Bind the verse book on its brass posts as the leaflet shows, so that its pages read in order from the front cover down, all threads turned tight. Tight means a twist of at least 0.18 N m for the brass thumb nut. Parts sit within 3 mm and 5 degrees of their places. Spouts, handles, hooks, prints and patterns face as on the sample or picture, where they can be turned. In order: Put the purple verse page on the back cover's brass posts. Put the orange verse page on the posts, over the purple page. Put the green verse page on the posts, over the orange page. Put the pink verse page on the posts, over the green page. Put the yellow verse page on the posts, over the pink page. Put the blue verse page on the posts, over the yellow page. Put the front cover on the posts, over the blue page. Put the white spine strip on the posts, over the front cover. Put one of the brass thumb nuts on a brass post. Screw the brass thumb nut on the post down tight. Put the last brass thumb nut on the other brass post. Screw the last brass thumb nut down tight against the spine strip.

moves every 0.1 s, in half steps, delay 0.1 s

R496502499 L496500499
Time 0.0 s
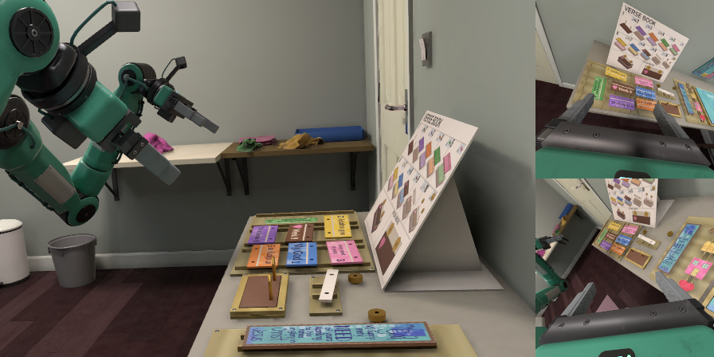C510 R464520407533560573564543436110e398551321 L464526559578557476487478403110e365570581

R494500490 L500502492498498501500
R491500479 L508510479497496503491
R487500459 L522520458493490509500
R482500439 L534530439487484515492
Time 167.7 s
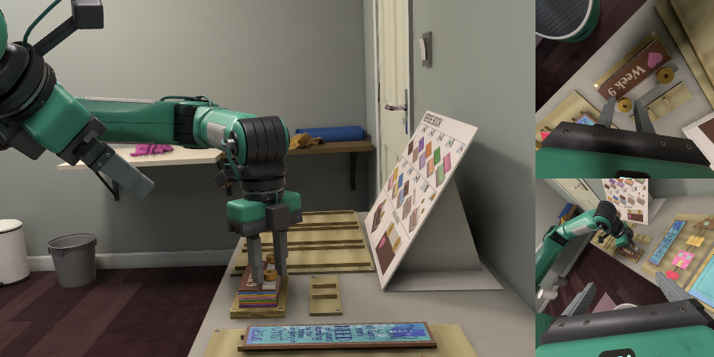C510 R460520392533560572564542436110e389552312 L496578448500600500568500573034e455520535

L496500501498380499500
L498500501500380500500e508510473
L498500499500378500500
L498500499498378499500
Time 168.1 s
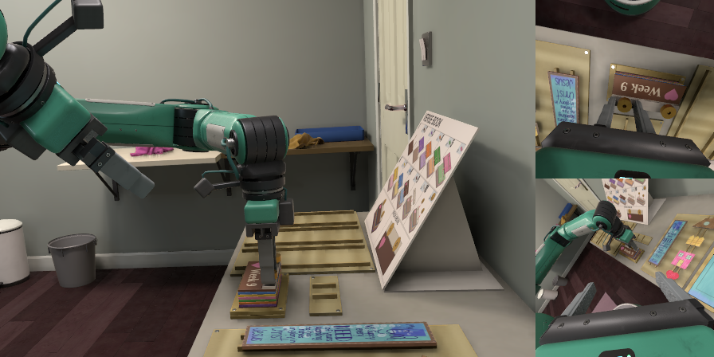C510 R460520392533560572564542435110e389552312 L496578448500600501486499599034e455521535

L496502501498380499500
L496502501498378499500
L498500501498378499500
L498500501500378500500
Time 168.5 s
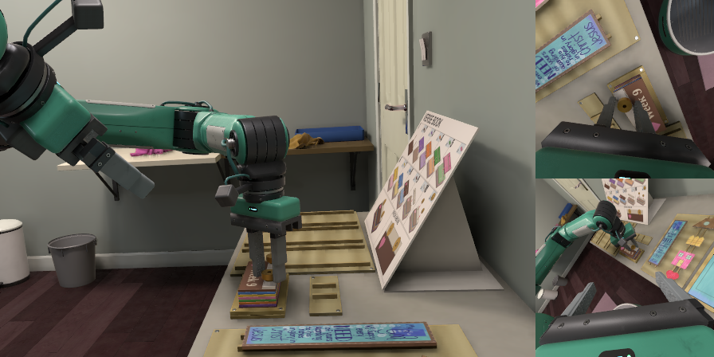C510 R460520392533560572564542435110e389552312 L496578448500600500420500560034e455523535

L498500501500380500500
L496502499498378499500
L498500501498378499500
L498500501500380500500
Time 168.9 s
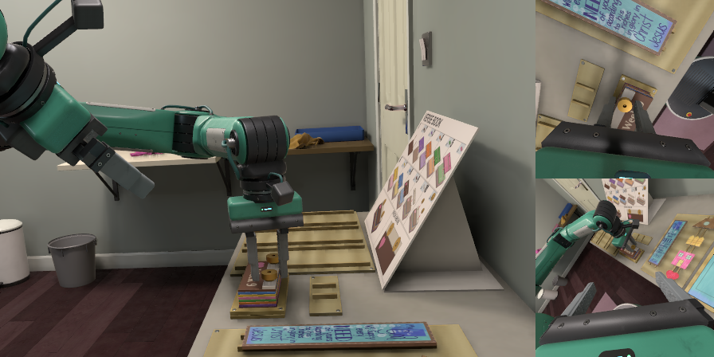C510 R460520392533560572564542436110e389552312 L496578448500600500407500464034e454526535

L498500501500380500500
L496500499500378500500
L496500501500378500500
L496500501498378499500
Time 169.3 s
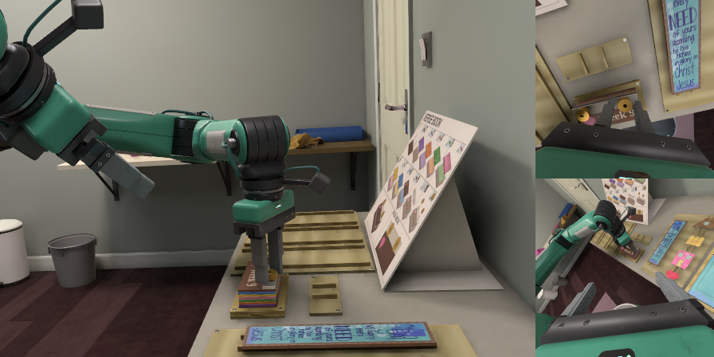C510 R460520392533560572564542436110e389552312 L496578448500600500470500405034e454528534

L498502499499378498500
L498500499500380500500
L496502501500380500500
L498500501500380500500
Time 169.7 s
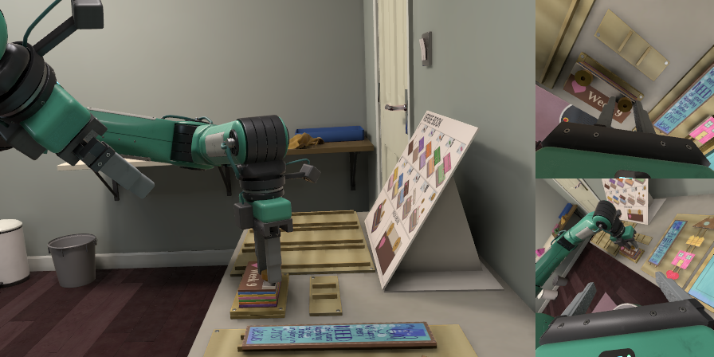C510 R460520392533560572564542436110e389552312 L496578448500600500556500417034e453532534

L498500499500378500500e506512471
L496500499500378500500
L496500501500388500480
L498502501498428499500
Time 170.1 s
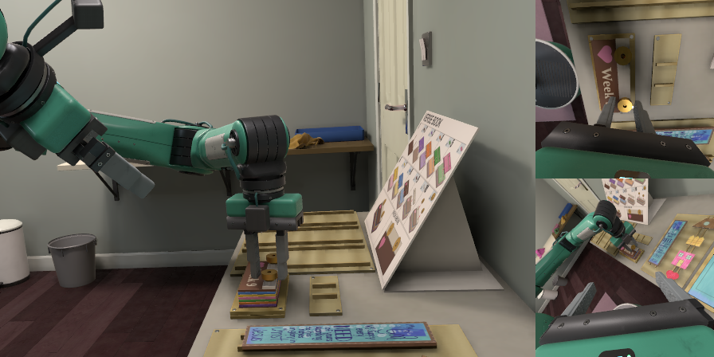C510 R460520392533560572564542436110e389552312 L496578448500600500600500492034e453534533

hold
L498502501500496500500
L498502501500508500500
L498502501500550500500
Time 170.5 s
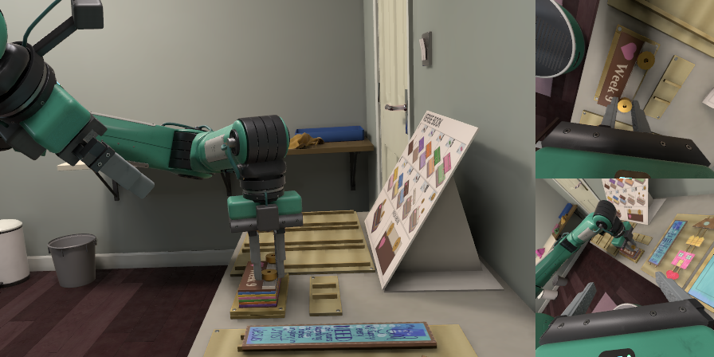C510 R460520392533560572564542436110e389552312 L496578448500600500599500513025e453535533

L498504501501594498500
L496504501501616498500
L496504501500620500500
L498504501502622501500
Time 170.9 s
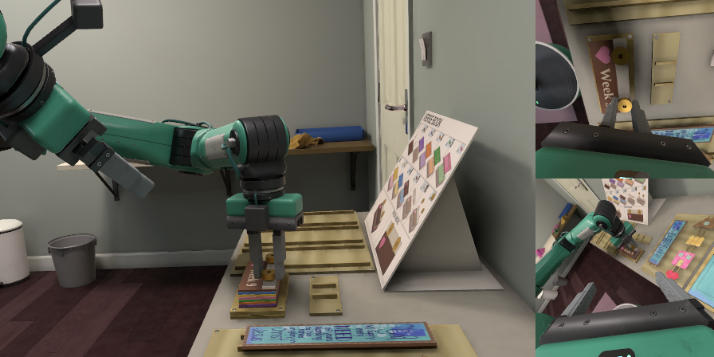C510 R460520392533560572564542436110e389552312 L496578448500600500585500448025e453532533

L498504501502622499500
L496504501501620498500
L496504501500620500500
L496504501502622501500
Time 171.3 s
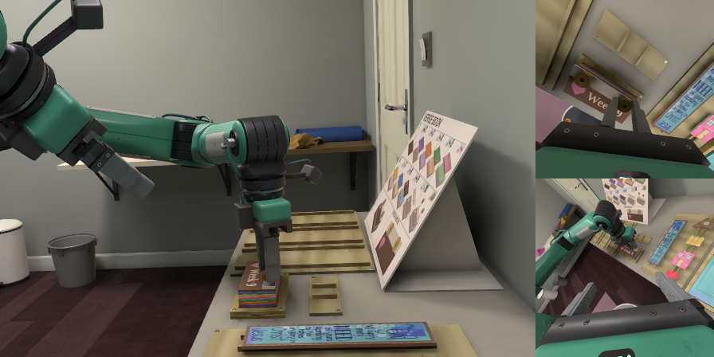C510 R460520392533560573564542436110e389552312 L496578448500600500513500401025e454529534

L496504501502622501500
L496504501502620501500
L498504501502620501500
L498504501502622501500
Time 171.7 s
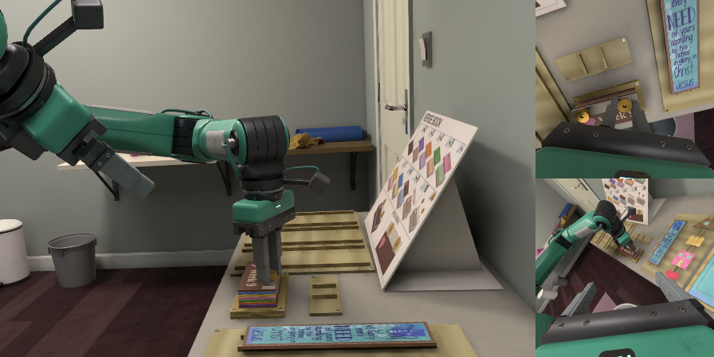C510 R460520392533560572564542436110e389552312 L496578448500600500431500427025e454526534

L498504501502622499500
L498504501502620499500
L498504501502620499500
L498504501501622498500
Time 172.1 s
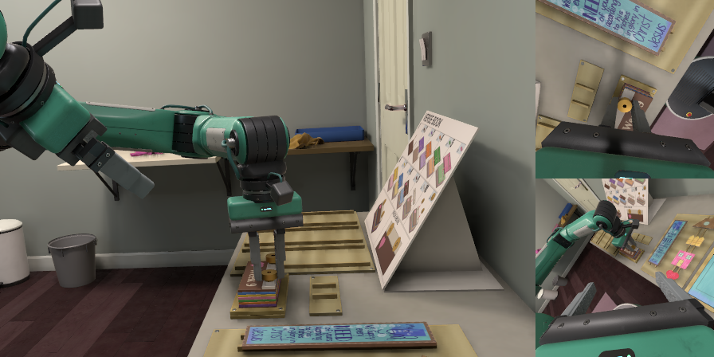C510 R460520392533560572564542436110e389552312 L496578448500600500400500508025e454524535

L498504501500622500500
L498504501500622500500
L498504501501622498500
L498504501502622499500
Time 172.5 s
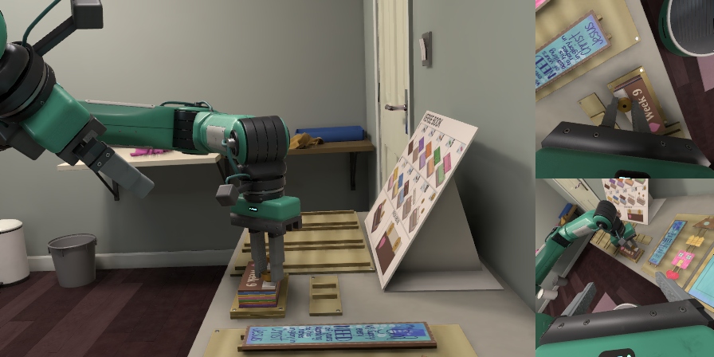C510 R460520392533560572564542436110e389552312 L496578448500600500443500582025e455522535

L498504501502622499500
L498504501502622501500
L498504501502622501500
L498504501502622501500
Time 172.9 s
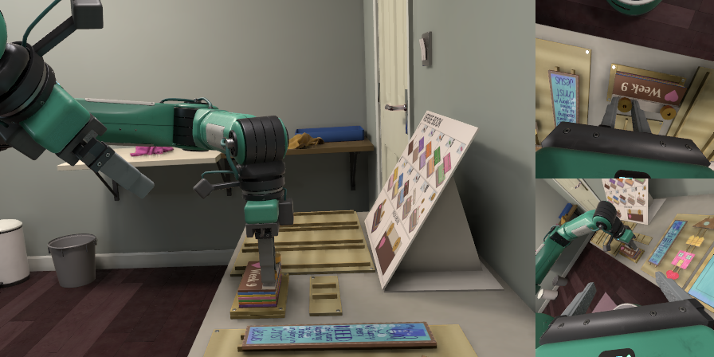C510 R460520392533560572564542436110e389552312 L496578448500600500518500598025e455520535

L498504501502614501500
L498504501502574501500
L498504499500530500500
hold
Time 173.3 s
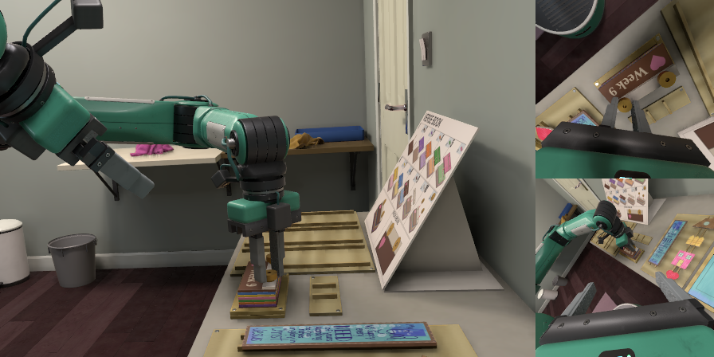C510 R460520392533560573564542436110e389552312 L496578448500600500580500560025e455519535

hold
L498502501500500500500
hold
hold
hold
L498500501
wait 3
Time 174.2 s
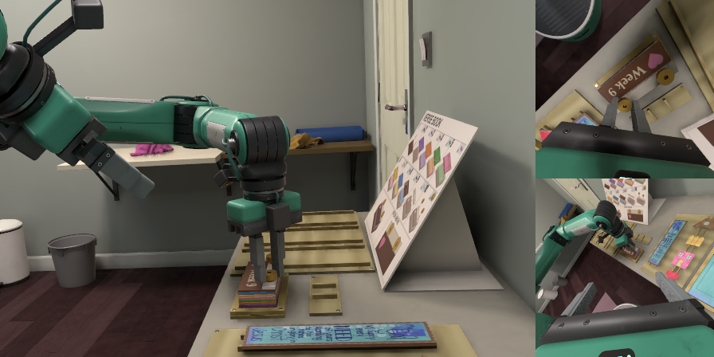C510 R460520392533560573564542436110e389552312 L496578448500600500581500559025e455519535

L496500501500500500510
hold
hold
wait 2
L498494499
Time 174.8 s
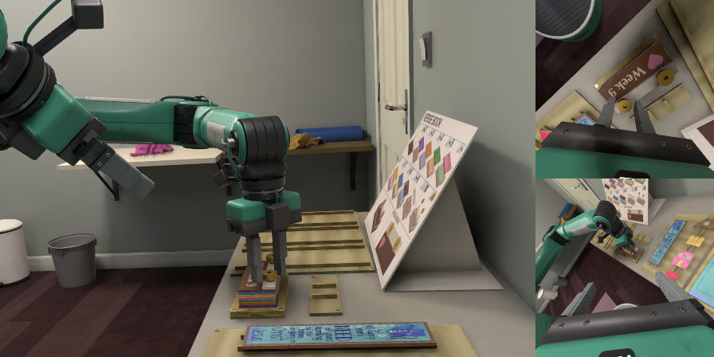C510 R460520392533560572564542436110e389552312 L496578448500600500581500559035e455519535

L498480499501502498500
L493458509499498496503
L487436525496490491506
L480428542494482484500
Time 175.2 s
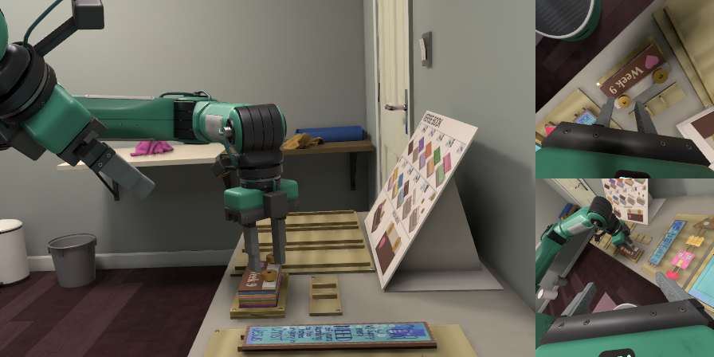C510 R460520392533560573564542436110e389552312 L495570450503600499579498561041e454515539

L476436556493478479505
L473448561491476479500
L472458563491474479503
L474464563491476479500
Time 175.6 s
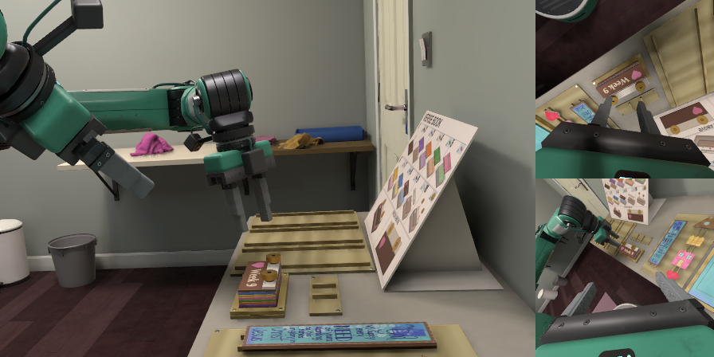C510 R460520392533560573564542436110e389552312 L490558463519598495566490575049e446511555

L475466559489476478500
L478472548490480483500
L483482533493488490500
L491490518497494495500
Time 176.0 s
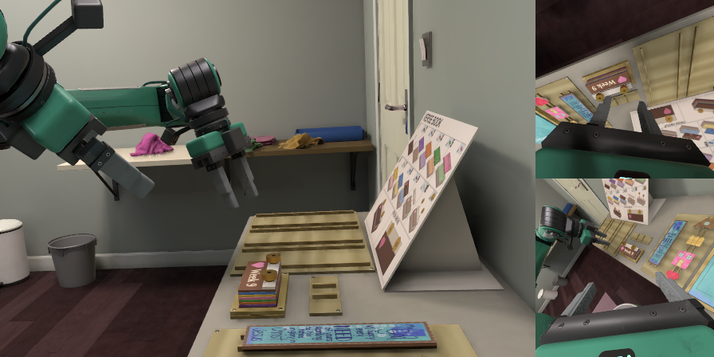C510 R460520392533560572564542435110e389552312 L486552473533594492554488584049e437510567

hold
hold
L496500499500500500500
L496500499
hold
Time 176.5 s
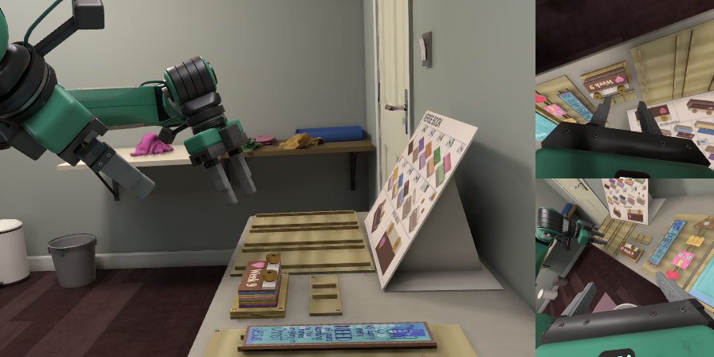C510 R460520392533560572564542435110e389552312 L485551474533594493552488584049e436510568

hold
hold
hold
hold
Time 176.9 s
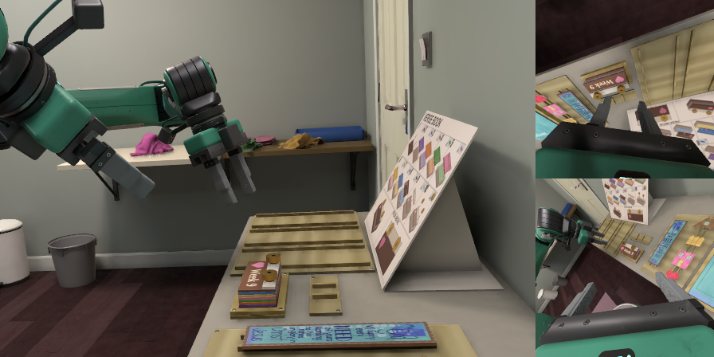C510 R460520392533560572564542435110e389552312 L485551474533594493552488584049e436510568

hold
hold
hold
hold
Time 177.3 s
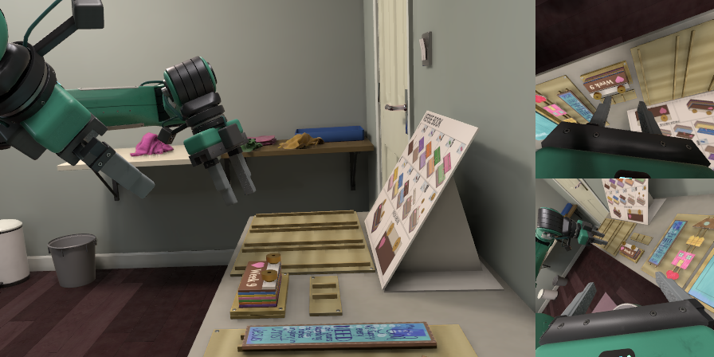C510 R460520392533560572564542435110e389552312 L485551474533594493552488584049e436510568

done
